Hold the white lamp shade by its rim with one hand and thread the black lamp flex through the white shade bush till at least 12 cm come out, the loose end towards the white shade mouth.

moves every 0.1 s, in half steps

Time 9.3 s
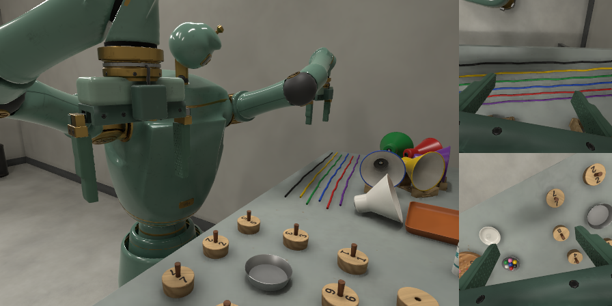C515 R474535335500600500572500570110e411505360 L582542519500600500572500570110e550508458

R499498502500500500460 L499498502500500500460
R502498504501496498460 L491492508500496503500
R504500508501490498460 L475482518501490506500
R507500514502480494465 L455468533502480510500
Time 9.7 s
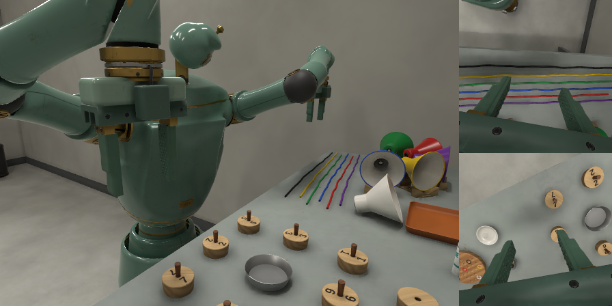C515 R475535335500600500569499572061e411505360 L580540521498600500569501572070e550507459

R512498517504472493500 L436454546504470514500
R515498523505468491500 L424442551504466517500
R517498524503466490500 L420438553506466518500
R517500524503466490500 L415434549508466519500
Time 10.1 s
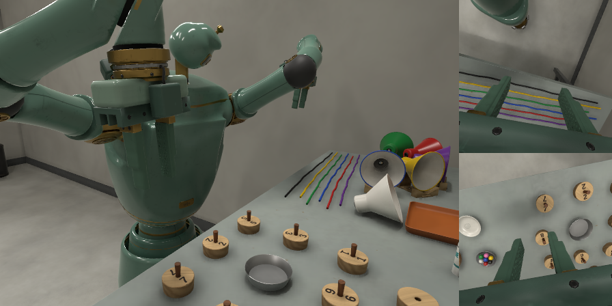C515 R478535339506600504552494585036e410506360 L566529530488599502552505585070e550496464

R515500523503464490500 L413432545509464518500
R514500524503466490500 L411432538509464518500
R514498524503466487500 L411432533508464519500
R515500526503466487500 L411436523506464518500
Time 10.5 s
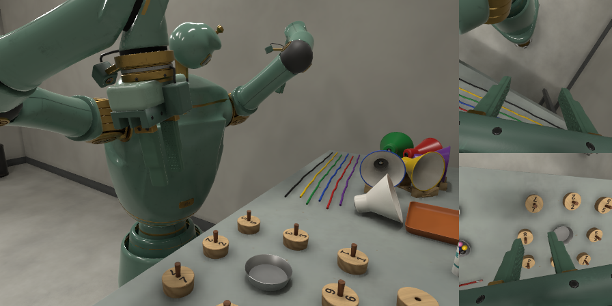C515 R481535345513599509525488596036e410508359 L546514539474596502525505597070e549486470

R517500524502466488500 L412440513506464518500
R517500524500466487500 L413444501506464518500
R514500524500466487500 L420450491503462518500e472470506
R514502524500466487500 L425458477502462517500
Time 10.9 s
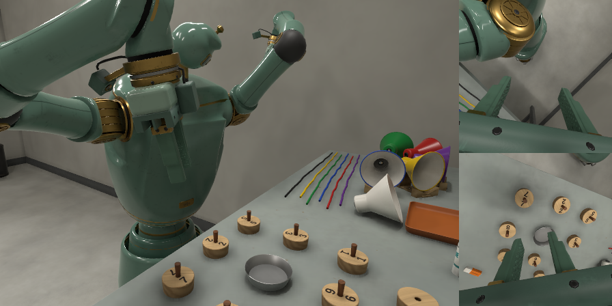C515 R485536350519597513500487599036e410510359 L529503538463593496498503600070e544479473

R514500524499466486500 L431464467500462516500
R515502526499466486500 L440470456500462513500
R514502524499466486500 L448476447498462512500e485502487
R511502522499472486500 L461484447498466509500e500512487
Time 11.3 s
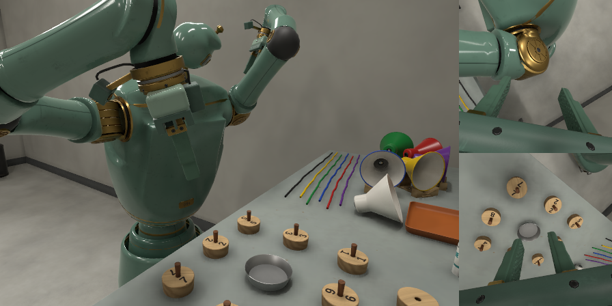C515 R488536354524596517477488597036e409513358 L518498530458590487474502597070e539477471

R509500518499478489500 L477492455498472506500e529526496
R509498515499482492500 L485498462496476505500e585550523
R509500515498482493500 L489500463495478503500e652586576
R512502520498478490500 L494502448497474503500e676610629
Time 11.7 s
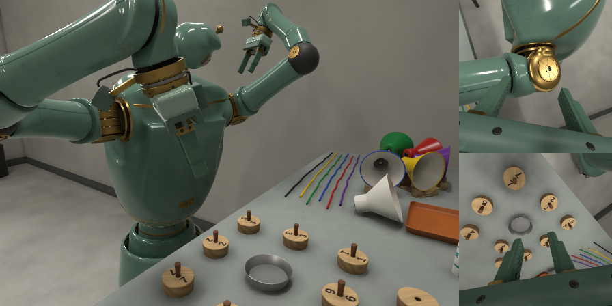C515 R489537357528594520463492592036e409514358 L514496521459588478457503590070e555487476

R514502524496472486500 L496506432499466504500e638600640
R511500525496468483500 L505510421497462503500e584574621
R511502525496468483500 L511514418497460500500e555558603
R512504526496468483500 L521522418498460499500e538548599
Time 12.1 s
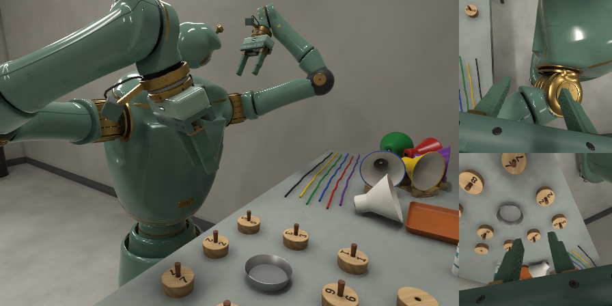C515 R492537362533591523443499582036e408516358 L514498506465588468436503577070e576504500

R514502527494468482500 L528528422498460499500e529544599
R511502527494470482500 L534530424498460499500e519536593
R511504525494470482500 L540532424500458497500e511526581
R512502526492470481500 L544534428500458497500e504520571
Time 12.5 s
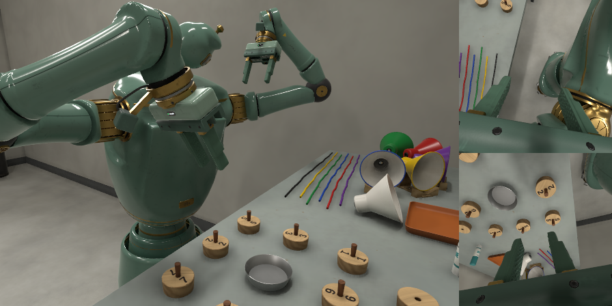C515 R495538368539588528425513565036e408519357 L522506488479589460415503552070e580510519

R511504527492470481500 L546538432500460497500e500516560
R511504527492470481500 L550540433500460497500
R512506526492470481500 L552542434500460497500
R512504526491470480500 L552540434497460497500
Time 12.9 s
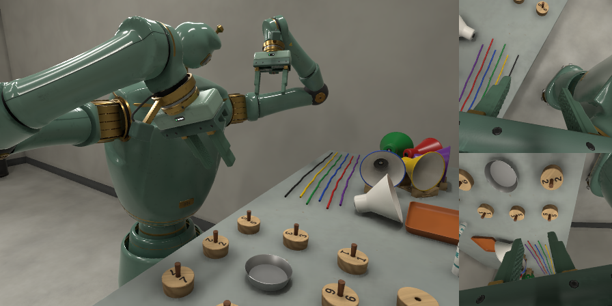C515 R498539373544584532417525549036e407522357 L531513475490590457405504530070e581514527

R511504527490472481500 L552540437497460497500
R510504529490472481500 L552542440497458497500
R510504529491472480500 L554542441498458499500
R511504527489472478500 L554542441497460500500
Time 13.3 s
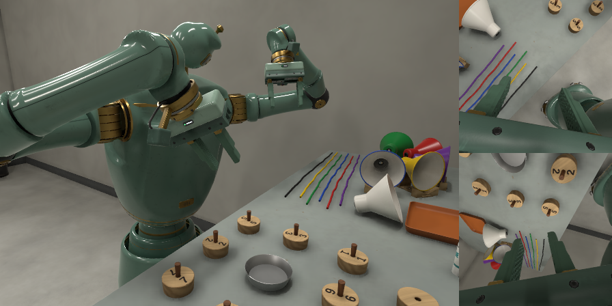C515 R500540379550579536413542526036e407525357 L544523461506589455400506498070e581517526

R511504527489474478500 L551542441494460501500
R511504527489474478500 L550544443494460501500
R510506529488474477500 L550544443494460501500
R510506529488474477500 L550544443493460499500
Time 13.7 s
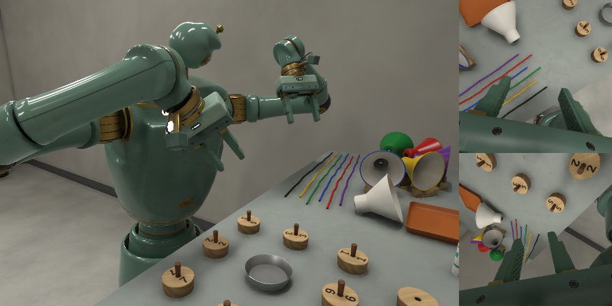C515 R503541384554575538417555508036e406528357 L553531450516588455404504474070e582522522

R510506529488474477500 L549546444493460499500
R510506529488474477500 L547548446493460499500
R508506528485476477500 L546550447493460499500e500510474
R508506528485476477500 L545552449493460499500e499500476
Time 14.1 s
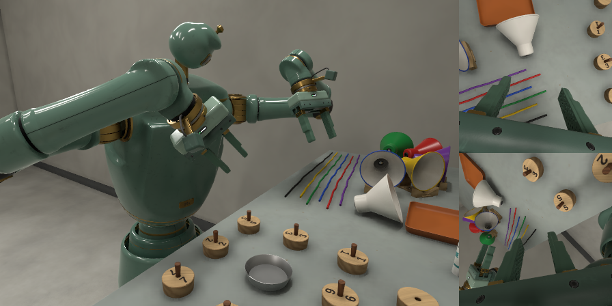C515 R505543391559569542429569485036e406531357 L564542437530586459417503444070e582525516

R510506529486476476500 L545554452494460498500e499496476
R510506529486476476500 L545556454493462496500e497496472
R509506530486478476500 L546558457493462496500e497496472
R508506528485478477500 L543560460493462496500e497496469
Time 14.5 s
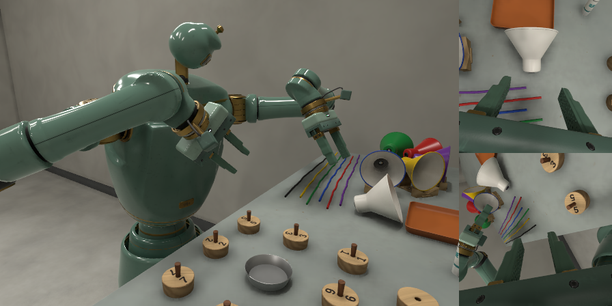C515 R507544396562564545443577469036e406535357 L573553429541584464433501426070e582524511

R508506528485480477500 L541560466494462495500e495494465
R505506522488484480500 L532550474494470495500e496496471
R504504517493488486500 L522536482495478496500e497492479
R501500508495494493500 L512518492497488497500e497492487
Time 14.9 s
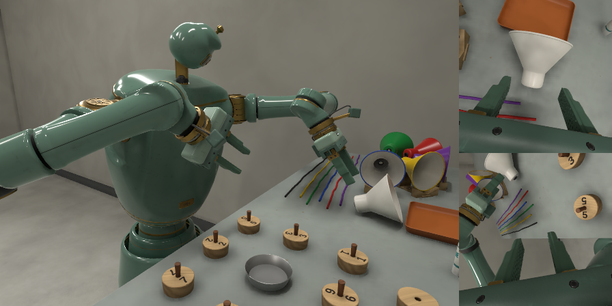C515 R508546400565559547459580457036e406537357 L580563423551581471451500413070e581523505

L503508497
L500500500500498500500
hold
hold
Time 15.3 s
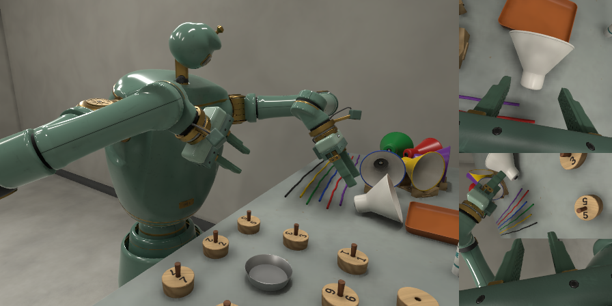C515 R508546401565559547460580455036e407537357 L580564423552581472453500412070e581522504

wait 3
L499498502
hold
hold
L502506501
L504518501e502502507
L507534501e500500503
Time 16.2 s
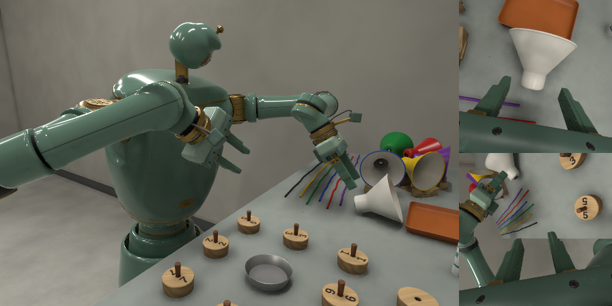C515 R508546401565559547460580456036e406537357 L581566423552581472453500412070e581523504

L511544499e500504503
L514550496e502508501
L518548494e502508501
L518540491e500504497
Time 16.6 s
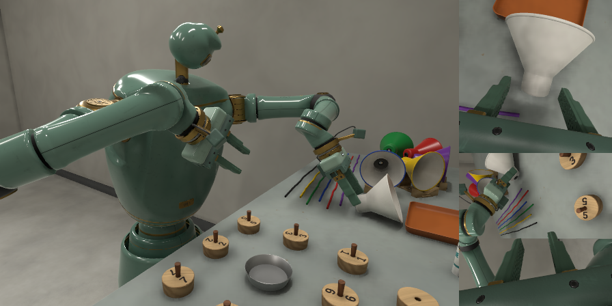C515 R508546401565559547460580456036e406538357 L584577422552581473453500412070e581524504

L515530491500502500500e500504497
L512520495
L508512496
L504504498
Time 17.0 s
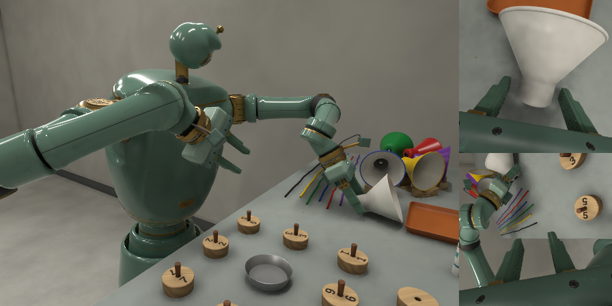C515 R508546401565559547460580456036e407537357 L587581420551581472452500412070e581525503

hold
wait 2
L499498502500500500466
hold
hold
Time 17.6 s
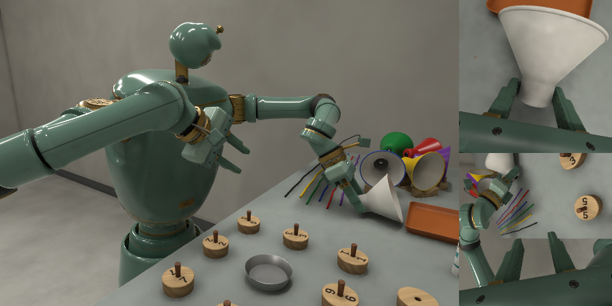C515 R508546401565559547460580456036e406537357 L587581420551581472452500412043e581525503

hold
hold
hold
R500500503 L496478502500500500504
R502500504500498497500 L492456504
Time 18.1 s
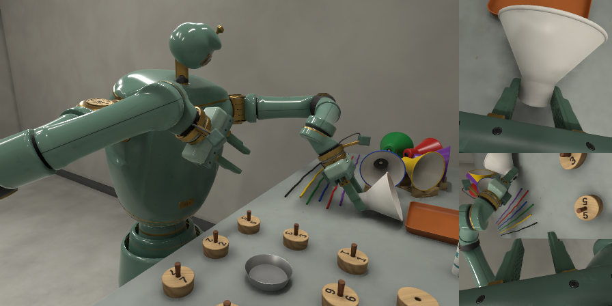C515 R509546401565559547460580455036e407538357 L586578420551581472452500412043e581525503

R499500507497496495500 L479436506503510503500
R501500508495496493500 L470434509506522502500
R501502511492494491500 L463452511509530502500
R504504514493492489500 L460476508512534502500
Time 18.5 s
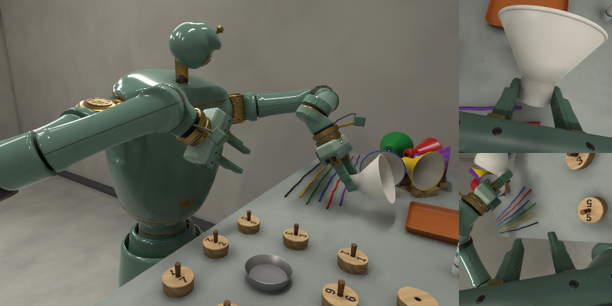C515 R509546403567557547466580451036e407538357 L580568422545583468439503421043e581518506

R504504514492492488500 L461490507513536503500
R503502515492492488500 L461492507512538505500
R502502517492492488500 L460494508510538503500
R503502515492490488500 L458494510510536503500
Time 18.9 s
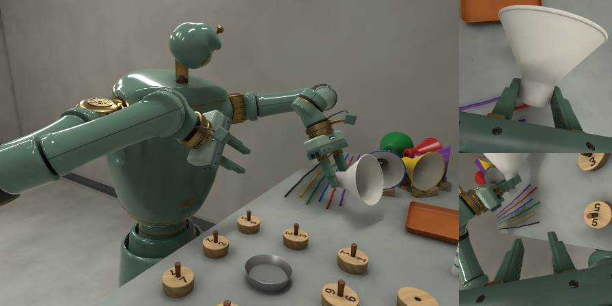C515 R510547405569555548475580445036e407540358 L573567423535587465422507438043e581517509

R503504515492490488500 L460494508510536503500
R503504515490492487500 L460496508512536505500
R503504515490492487500 L458496510513538503500
R503502515493492486500 L458496510512538502500
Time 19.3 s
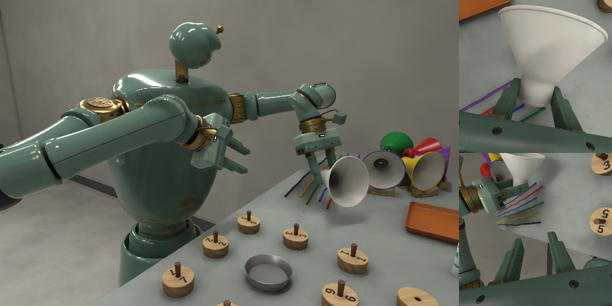C515 R511548409570551549487577438036e407542358 L563566425522591465407510465043e581516510

R503502515493492486500e497502500 L458496510510536503500
R503502515490492487500 L458496510512536505500
R503504515490490487500 L457496511512536505500
R503504515492490488500 L459498513512536505500
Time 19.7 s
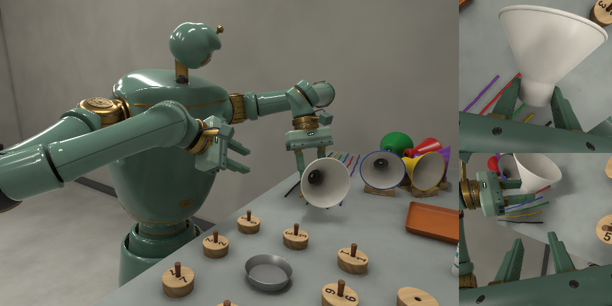C515 R512549412572547551499574433036e407543358 L555565427511594468401509492043e581515509

R503504515492492488500 L459500513510538503500
R503502515492492488500 L459500513510538503500
R501502514493494489500 L459500513510536503500
R501502511494494492500 L459500513513536503500
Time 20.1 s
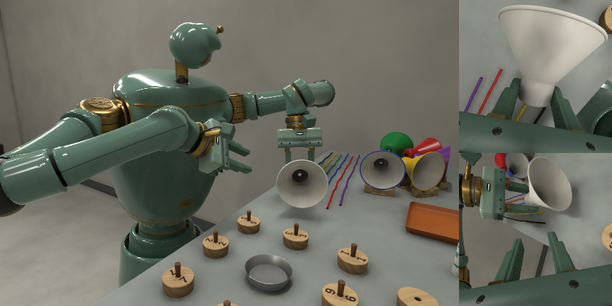C515 R512549414573545552507571429036e408544358 L547566429502596473402507516043e580514507

R501502511495494493500 L459500515513536503500
R502502510495494493500 L460500514510536503500
R501502508497496495500 L463500514510532503500
R501500506497498495500 L470502511509528502500e496490486
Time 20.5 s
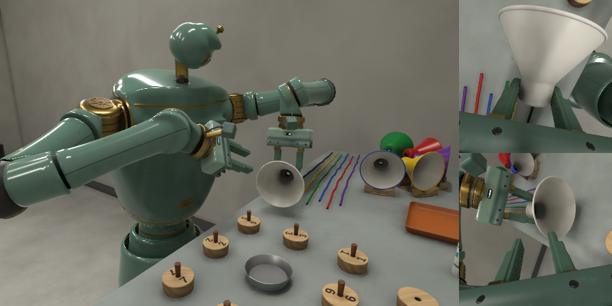C515 R513550416573543553513567427036e409545358 L538566432494598483410502543043e579513504

R499500504498498496500 L477500509506520502500e496490492
L485500506503512503500
L492498504502506501500
hold
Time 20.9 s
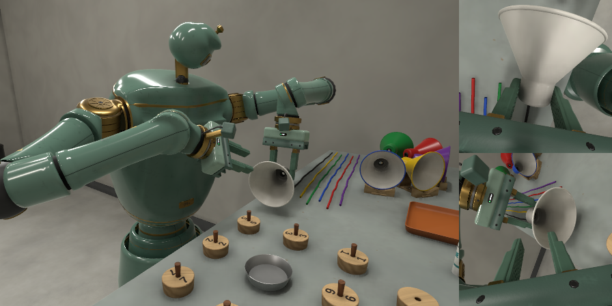C515 R513550417573542554515567427036e409546358 L536566433492599486414500550043e579511502

hold
R499498502498500499500
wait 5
R499498502
hold
hold
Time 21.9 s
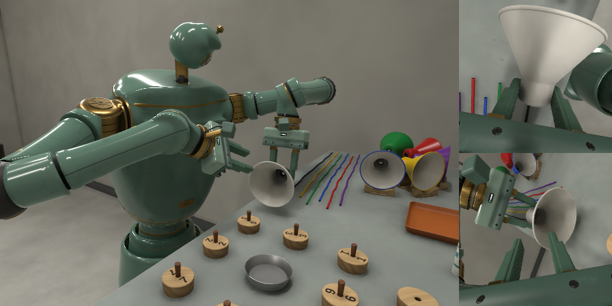C515 R513550417573542553515566427036e409546358 L536566433492599486414500550043e579511502

R505502507
R515506513
R528514520
R535518526500502500500
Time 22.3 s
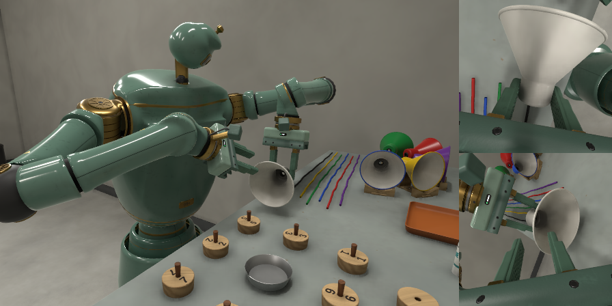C515 R516552419573542554515566427036e413547358 L536566433492599486414500550043e579511502

R534518525
R528514523
R520512517
R512506510
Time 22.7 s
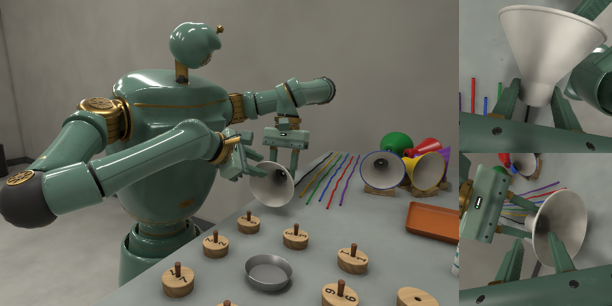C515 R522555424574542553515567427036e421550359 L536566433492599486414500550043e579511502

R505502504
hold
hold
R499498502500500500464
hold
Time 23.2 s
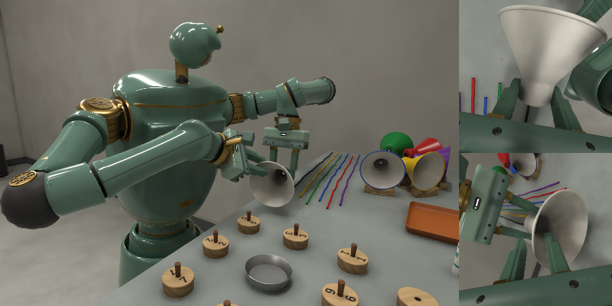C515 R523556424574542553514567427027e422550359 L536566433492599486414500550043e579511502

hold
hold
hold
hold
hold
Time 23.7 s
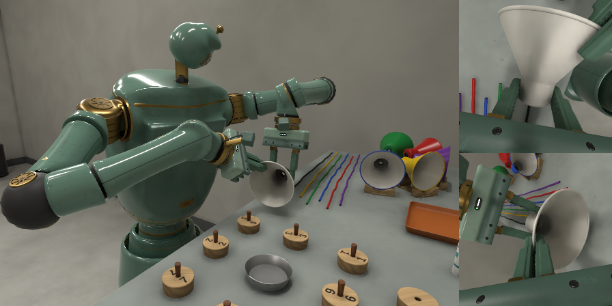C515 R523555424573542554515567428004e422551359 L536566433492599485414500550043e579511502

hold
L499498502502500501514
hold
hold
hold
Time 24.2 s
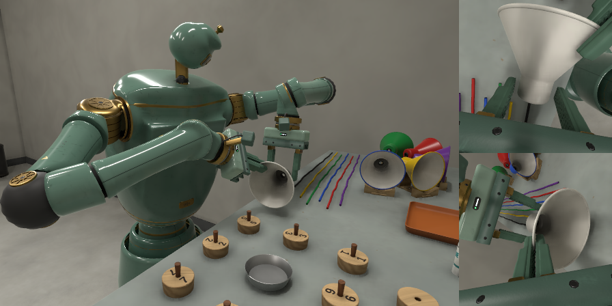C515 R523556424573542553514567427004e422550359 L536566433491599486414500550057e579511502

L505496509
L514492524
L526490550501500498500
L541490576503500497500
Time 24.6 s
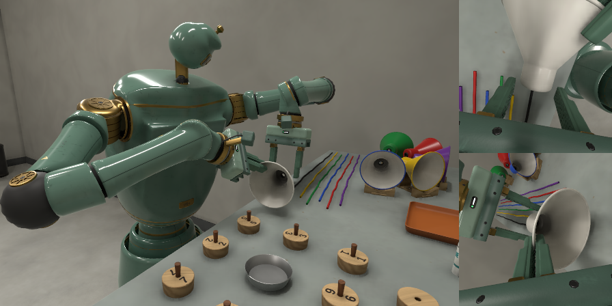C515 R523555424573542553514567427004e422550359 L539565438492599486414500550057e580511508

L550494593505500497500
L554500601509500495500
L554506604512500495500
L553508603514502493500
